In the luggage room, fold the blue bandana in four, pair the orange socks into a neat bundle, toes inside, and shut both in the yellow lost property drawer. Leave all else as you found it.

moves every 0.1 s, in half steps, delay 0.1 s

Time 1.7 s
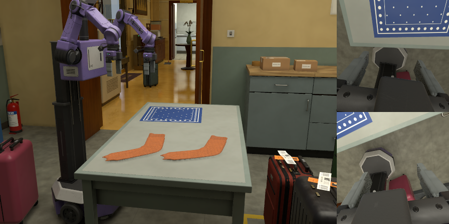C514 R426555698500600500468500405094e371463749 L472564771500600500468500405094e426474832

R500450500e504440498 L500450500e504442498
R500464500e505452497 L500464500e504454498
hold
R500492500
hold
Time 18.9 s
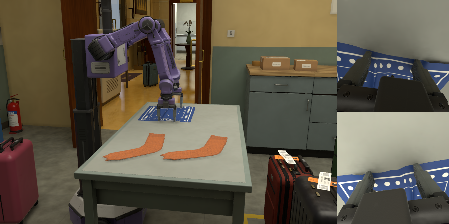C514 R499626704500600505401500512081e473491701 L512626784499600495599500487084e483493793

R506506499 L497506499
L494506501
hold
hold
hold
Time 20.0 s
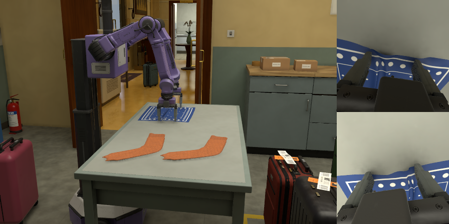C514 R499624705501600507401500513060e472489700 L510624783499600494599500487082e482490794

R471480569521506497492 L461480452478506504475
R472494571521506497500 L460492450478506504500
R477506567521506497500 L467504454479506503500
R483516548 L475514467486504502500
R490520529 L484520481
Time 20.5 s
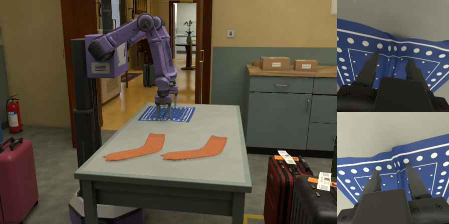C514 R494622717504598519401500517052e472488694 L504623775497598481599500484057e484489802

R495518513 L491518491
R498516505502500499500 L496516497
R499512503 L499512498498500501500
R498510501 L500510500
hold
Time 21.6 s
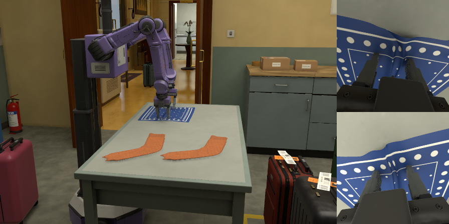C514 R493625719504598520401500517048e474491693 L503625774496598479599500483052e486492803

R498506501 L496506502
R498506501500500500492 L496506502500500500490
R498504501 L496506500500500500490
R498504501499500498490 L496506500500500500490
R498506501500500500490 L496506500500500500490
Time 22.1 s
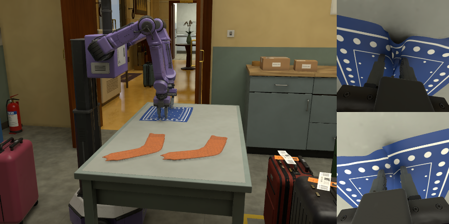C514 R493625719504598520401500517021e473491693 L502625774497598479599500483023e486492804

R498506501500500500492 L496506502500500500490
R496506502
R496504500502500499494 L498508501500500500495
L496506502
R496506500500500500495 L496506502500500500495
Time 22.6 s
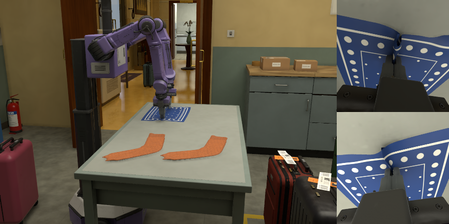C514 R492625719504598520401501517004e473491692 L501625774497598479599500483006e486492804

L496506500
hold
hold
hold
hold
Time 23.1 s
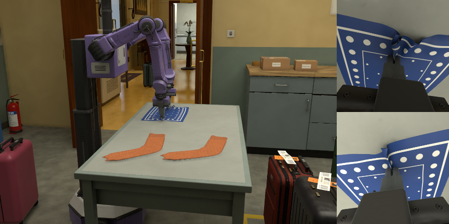C514 R492625719504598520401501517002e473491693 L501625774497598479599499483002e486491804

R500488500 L498490501
R502468499 L501470502
R504442498 L504444500
R505420497 L506420499
R504400498 L504400500
R502388499 L503388501
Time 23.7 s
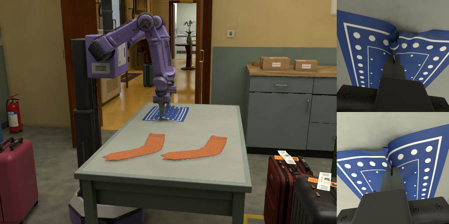C514 R492617719504598520401501517002e468482694 L502617774497598479599499483002e481483804

R498380501 L498380501
R489378501 L489378501
R471382500 L474382501
R453392500 L454392502
R435420503 L435420503
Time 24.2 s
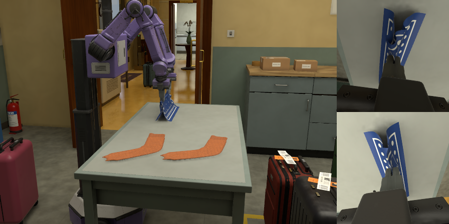C514 R491595719504598520402501517002e451464697 L500595774497598479599499483002e465466805

R422452504 L424452503
R425484505 L427484504
R438504505 L440504505
R461510503 L461510503
hold
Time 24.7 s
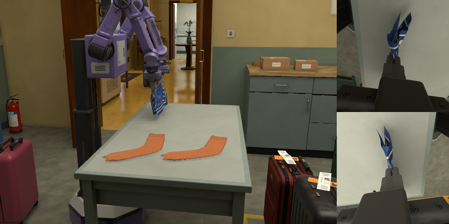C514 R478588720504598520401501517002e441458696 L488588775497598479599499483002e456460806

R491504500 L492504502
hold
hold
hold
hold
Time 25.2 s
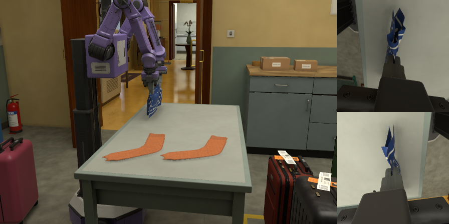C514 R476588720504598520401500517002e441458696 L486588775497598479599500483002e456460807

hold
hold
hold
hold
hold
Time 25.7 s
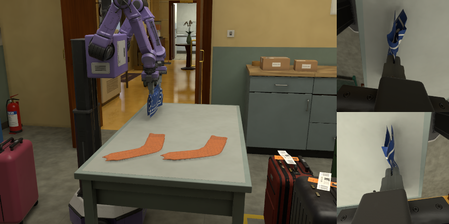C514 R476588720504598520401500517002e441458696 L486589775497598479599500483002e456460807

hold
hold
hold
hold
hold
hold
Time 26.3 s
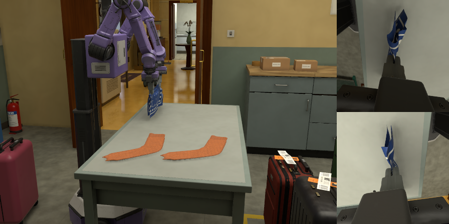C514 R476588720504598520401500517002e441458696 L486589775497598479599500483002e456460807

hold
hold
hold
hold
hold
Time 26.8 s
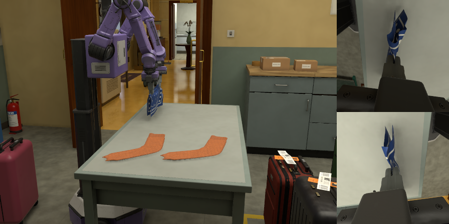C514 R476588720504598520401500517002e441458696 L486589775497598479599500483002e456460807

hold
hold
hold
hold
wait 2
R514506498 L514504498
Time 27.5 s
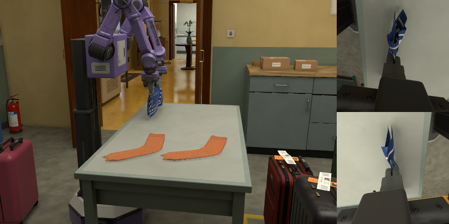C514 R476588720504598520401500517002e441458696 L486589775497598479599500483002e456460807

R530510494 L530510494
R553516490 L553516490
R571520486 L571522486
R587526482 L587526482
R595530481 L595530481
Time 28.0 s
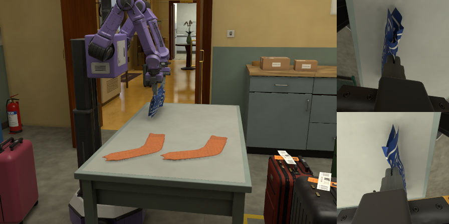C514 R485591718504598520401500517002e448462696 L495591773496598479599500483002e462464804

R600536481 L600536481500500500500
R598544482 L598546482
R591556482 L591558482
R585568483 L583568484
R577578485501500502500 L575578486501500502500
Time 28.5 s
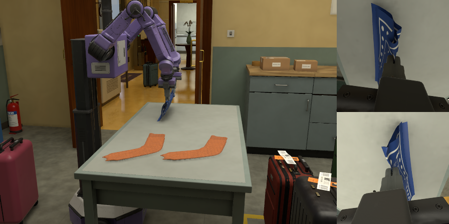C514 R503600715503598520401500517002e461473696 L513600770496598479599501483002e474476800

R571582486501500506500 L569582487501500506500
R566586486503500512500 L565586487502500513500
R565584487502502514500 L565586488502500514500
R563580487502502514500e555604489 L563580487503500516500
R561572488502500514500e547602491 L561572488502500514500
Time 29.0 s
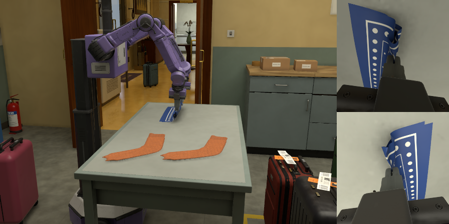C514 R516616713496598522402493517002e473491695 L526616768488597480598508483002e485495796

R555558489502500513500 L553558490502500513500
R545544492503500510514 L545544492503500510514
R530528494502500508500 L530528494502500508500
R521514497502500504514 L521514497502500504514
R516504497500500496500 L516506497500500496500
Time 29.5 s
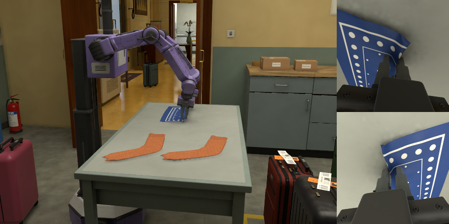C514 R525624711489597523403485517024e479505694 L534624766481596482597516483024e490510795

R516500497497500490500 L516502497498500487500
R524500495497500484500 L524500495497500484500
R533500495496500482500 L532500493496500482500
R543500493497500479500 L543500493496500482500
R548496493498500481500 L547496491496500482500
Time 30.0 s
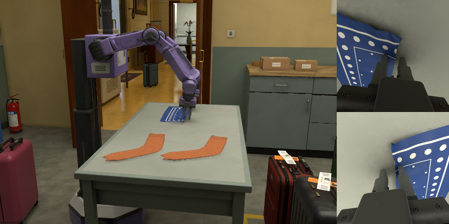C514 R529624710498598521402494517024e479505694 L539625765490597480598507483024e490510795

R542482491498500486500 L543482493498500486500
R534468492 L534468492
R522466494 L522468496e503486521
Le511494541
Le515502559
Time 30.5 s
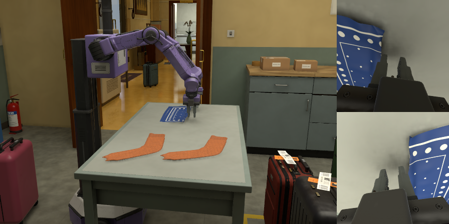C514 R536620709504598521401500517024e478503694 L545621764496598479598501483024e490509797

Le517510567
R501500502 Le516516566
Le513520569
Le513526563
Le510530566
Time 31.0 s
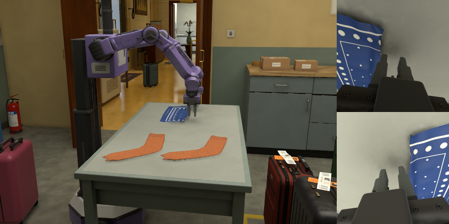C514 R536620709504598520401500517024e478503694 L545620764496598479598501483024e493512809

Le509538565
R500500500500500500540 L500498500499500498540e506538564
R500498500500494500540 L493496503501506497540e501526557
R498492501500486500532 L478492506502514495539
R497486504501474502500 L463486507504526494500
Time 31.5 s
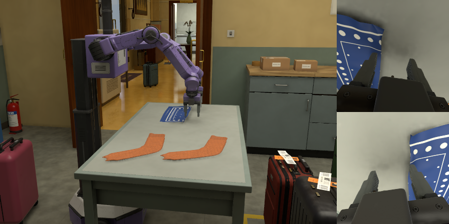C514 R536619709504598521401500515070e478503694 L544620764496598479598500480070e494517820

R495482507503464501500 L447482506505536493500
R495482513503458501500 L436480502506542490500
R495480518503454501500 L431480500508546489500
R493482523503450501500 L428482497508548489500e490450507
R493484528504450503500 L428484493508550489500e490456503
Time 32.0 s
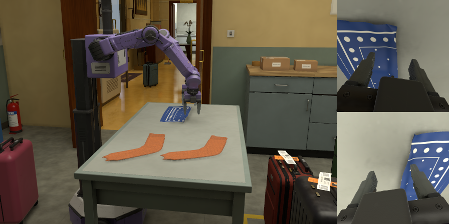C514 R535616712497598522401500489070e478502693 L533617765498599484590495456070e493509823

R491486533504448503500 L428486488508552489500e492464497
R492488535502450504500 L429488486508552489500
R491490537501450502500 L431490482508552489500
R490490540503450501500 L434490479508550489500
R491492542503450501500 L436492478506550490500
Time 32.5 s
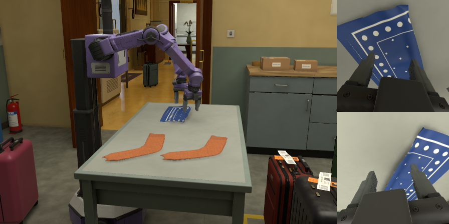C514 R533614718488597521410499457070e479504695 L520614762501599490570492429070e491502821

R492494544504450503500 L439496474506550490500
R492498544504448503500 L442498472508550489500e492480466
R491500546504448503500 L443500470508550489500
R493504546503450501500 L448502470508550489500
R493506546503450501500 L451504468508550489500
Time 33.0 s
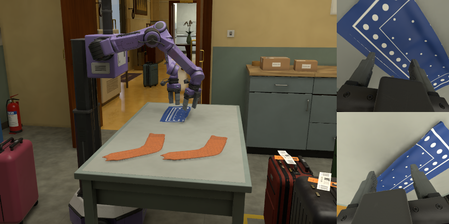C514 R532613726481596518429499430070e479508698 L509614757505600494542492410070e490497814

R493508546501450502500 L456508468508550489500
R495510545501450502500 L459510466508550489500e496502455
R496512542503450501500 L466512466507550488500
R497516539503450501500 L471516467506550488500
R497518535504452503500 L476518469506548490500
